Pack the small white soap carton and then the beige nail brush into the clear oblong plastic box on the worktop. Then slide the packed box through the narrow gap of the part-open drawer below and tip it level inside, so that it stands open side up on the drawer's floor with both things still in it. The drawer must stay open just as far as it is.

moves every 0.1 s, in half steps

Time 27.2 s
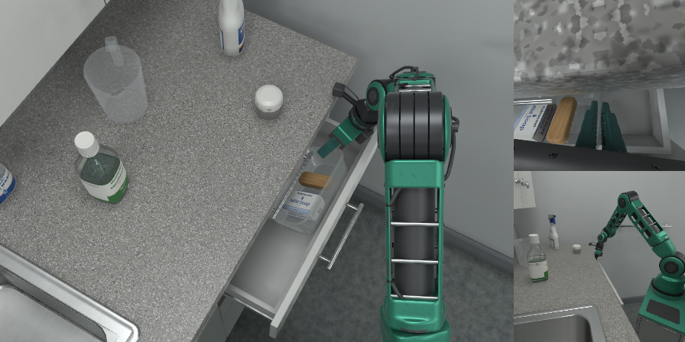C564 R540831422459591501561527574008e560689355

R489516505513500527500
R489516505512498526500
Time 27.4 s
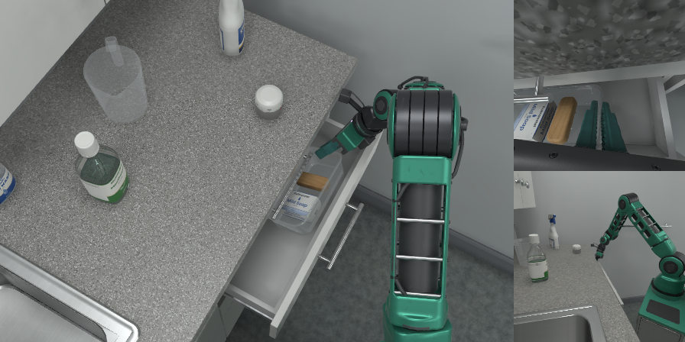C564 R539833422451587506559528576008e565692358

R487518506513498527500
R481520507513500527500
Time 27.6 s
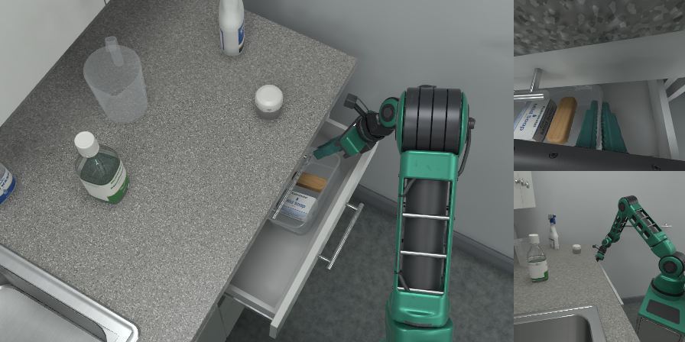C564 R538835423443581510556529578008e569695361

R476522511513500527500
R469524515512500526500
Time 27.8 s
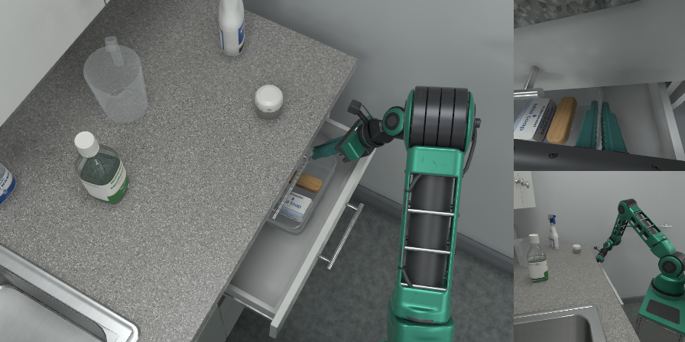C564 R535838425436575515553530579008e574700365

R466524517511500524500
R464518518508500521500
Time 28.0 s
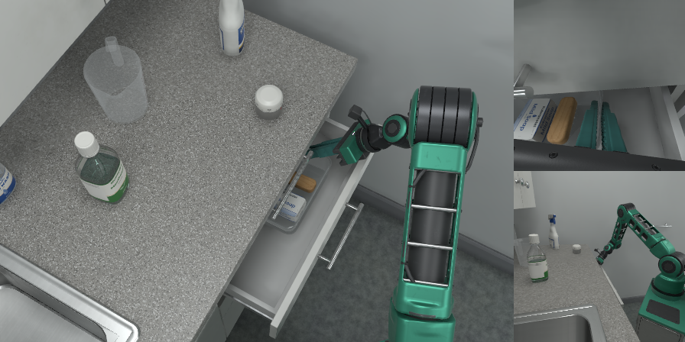C564 R532840426431570517552531580008e577706369

R466514517507500519500
R467512516508498516500
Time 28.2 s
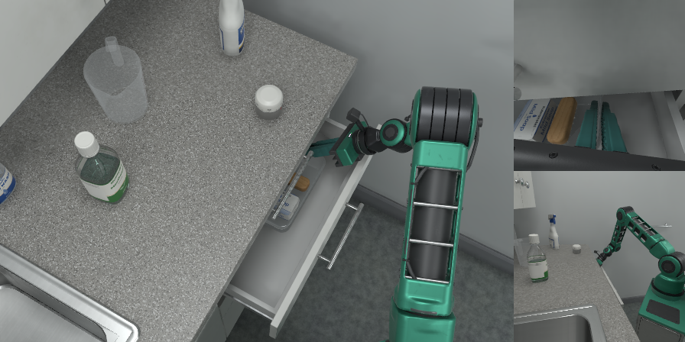C564 R529843429426565520550532581008e579711372

R476514511506498513500
R484516505503500508500
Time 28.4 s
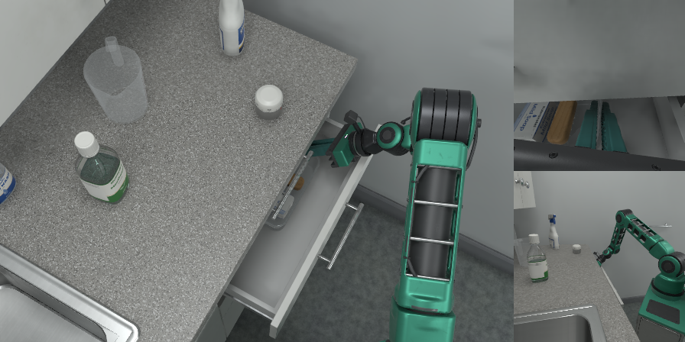C564 R525845431423560521547531583008e580716374

R491510501
hold
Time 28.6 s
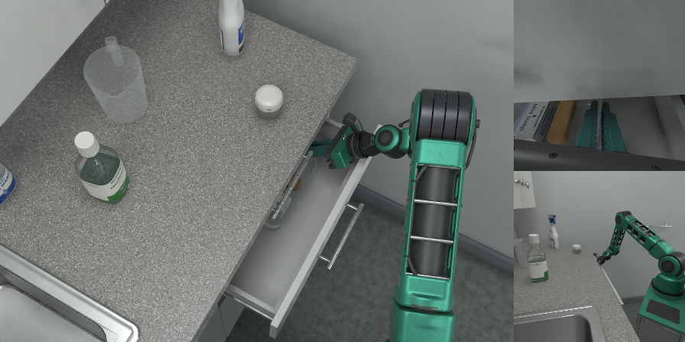C564 R524847431422558522547531582008e581718375

hold
R501498497500500500511
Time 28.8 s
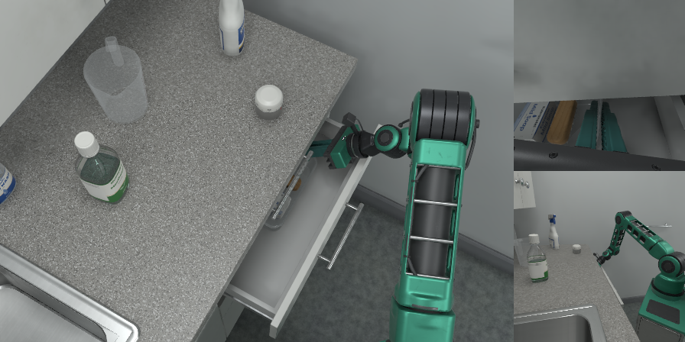C564 R524847431422558522547531583008e581718375

hold
hold
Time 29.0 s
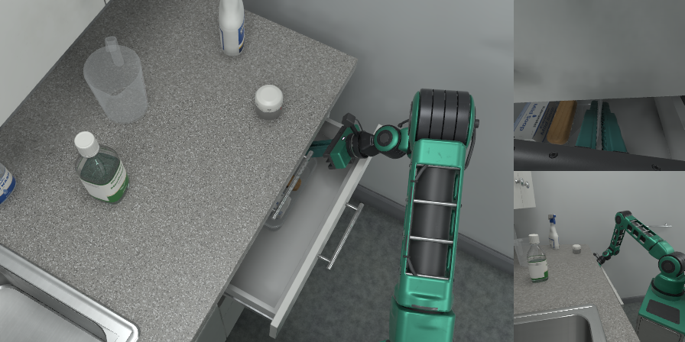C564 R524847431422559522547531583018e580717375

hold
hold
hold
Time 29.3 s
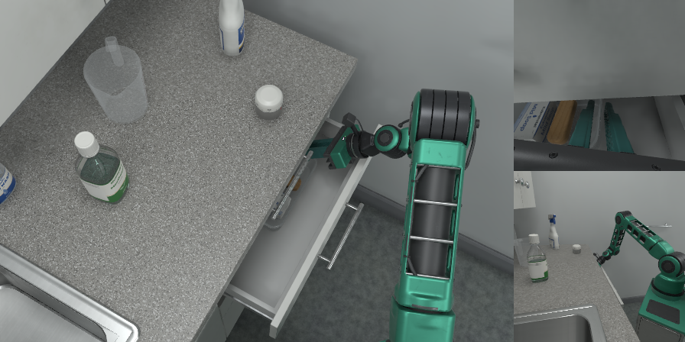C564 R524847431422559522547531583019e581718375

R508490497
R518478495498500497500
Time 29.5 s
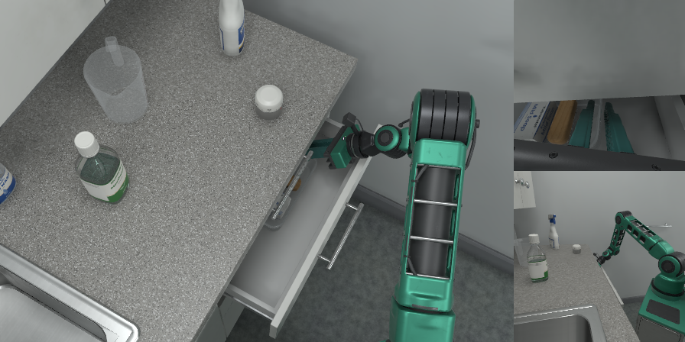C564 R524846431422558522547531583019e581717375

R531470492497500495500e495492496
R534468490
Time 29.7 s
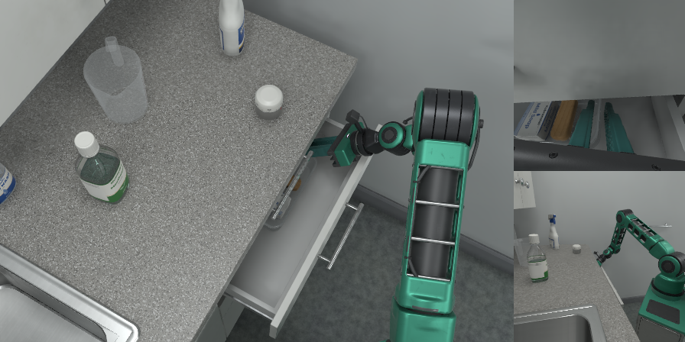C564 R527843430423560522548531582019e581714373

R536470489499500498500
R536468489
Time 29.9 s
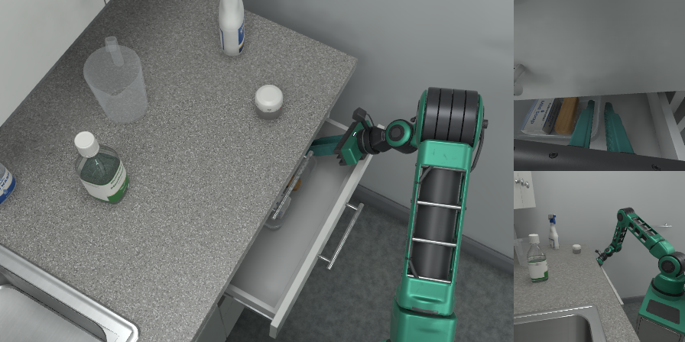C564 R530841430423561521548532582019e582711372

R539464487
R544458487
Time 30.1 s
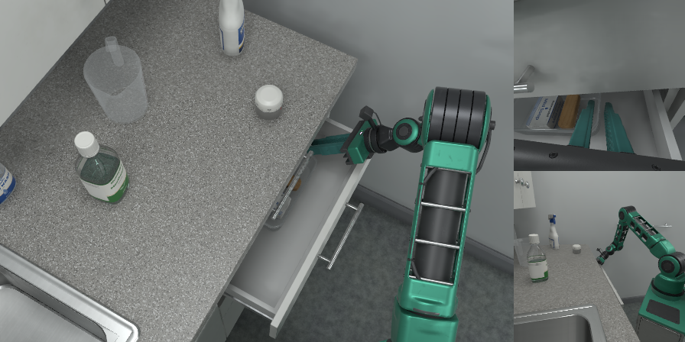C564 R535837429424561521548531582019e584709370

R548448482500498500540
R552438477500498500540
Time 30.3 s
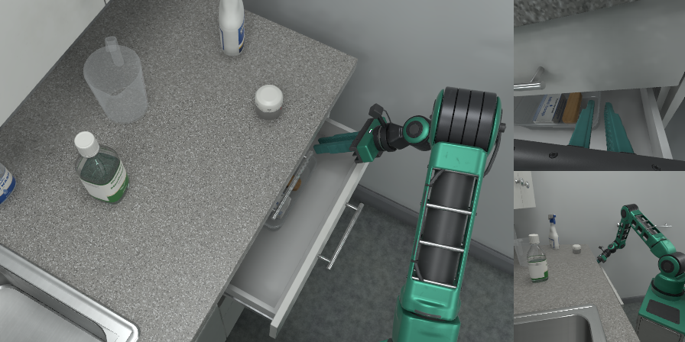C564 R539832427424561521548531582019e587705367

R556432469500500500540
R554434466500500500540
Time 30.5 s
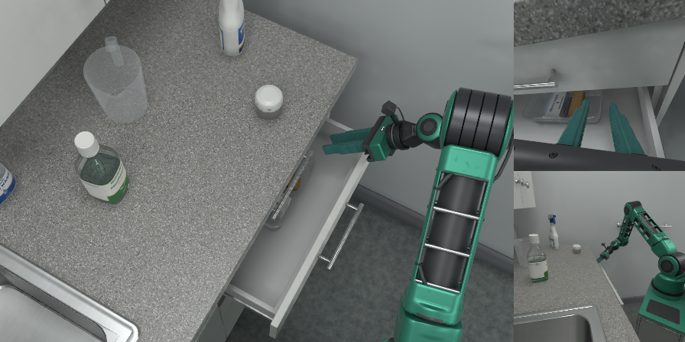C564 R545825424424561521548531582051e589700362

R552438467e516480480
R545450474
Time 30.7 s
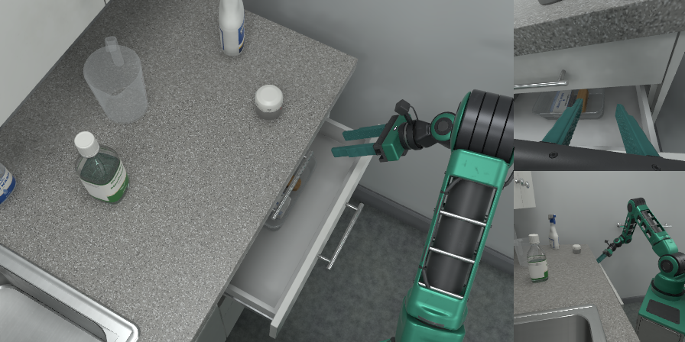C564 R550820422424561522548531582060e591695358

R532460480
R520474487
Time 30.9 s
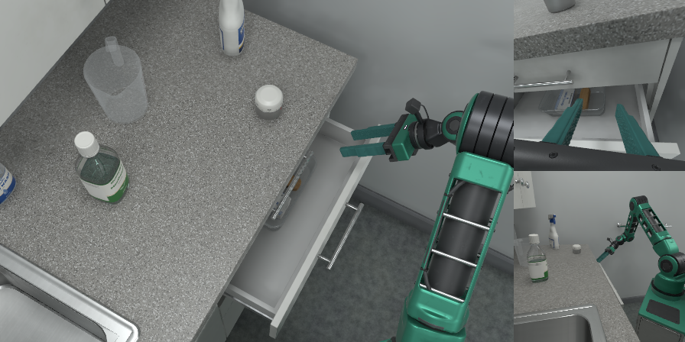C564 R554815419424561521548531582060e592692355

R511486491
R506494494
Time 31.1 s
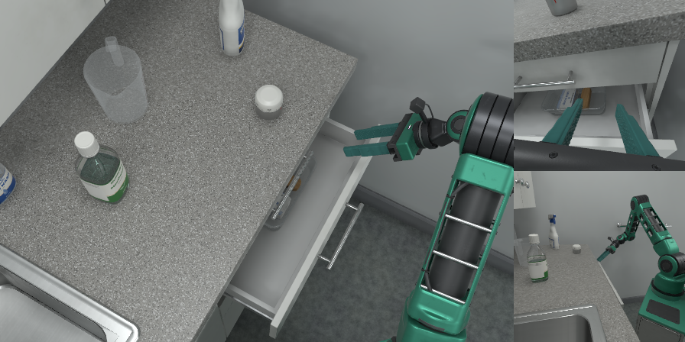C564 R556812418424561521548531582060e593691354

hold
hold
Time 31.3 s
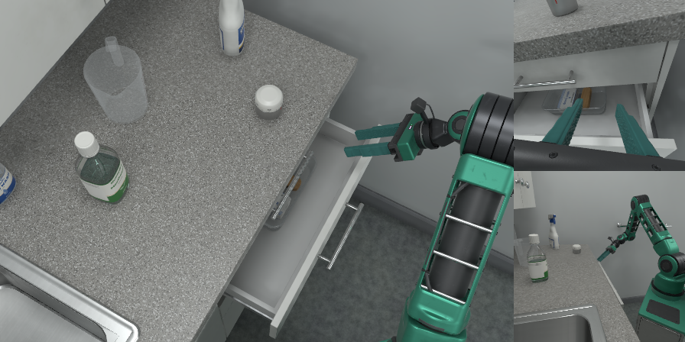C564 R556812418424561521548531582060e593691354

hold
hold
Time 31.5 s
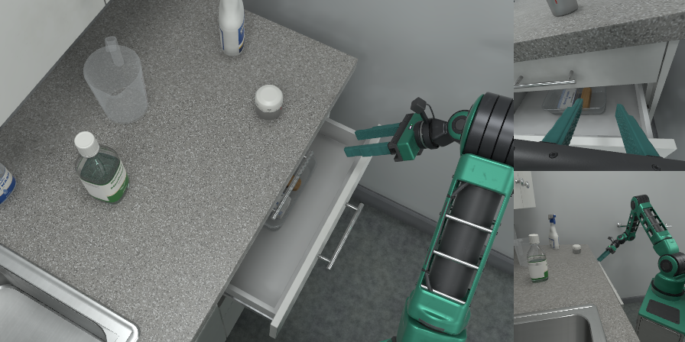C564 R556812418424561521548531582060e593691354

hold
hold
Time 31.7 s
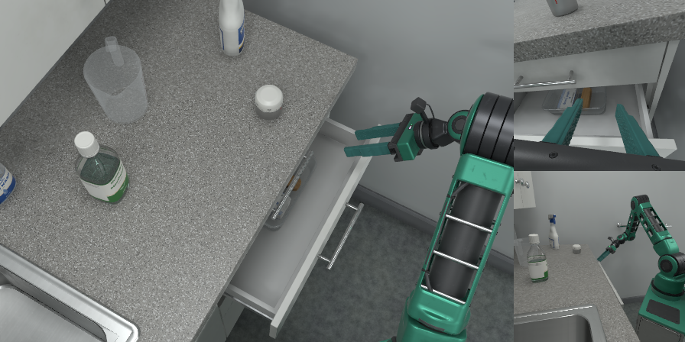C564 R556812418424561521548531582060e593691354

hold
hold
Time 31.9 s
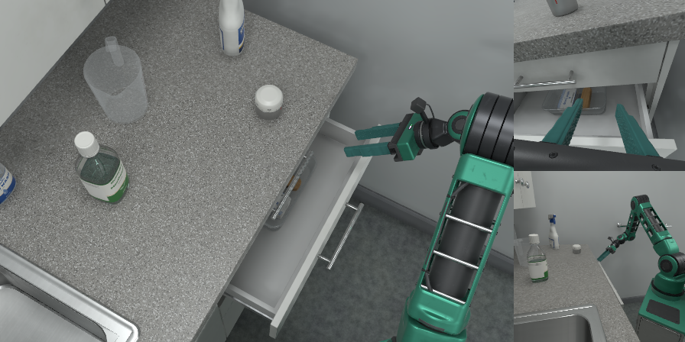C564 R556812418424561521548531582060e593691354

done
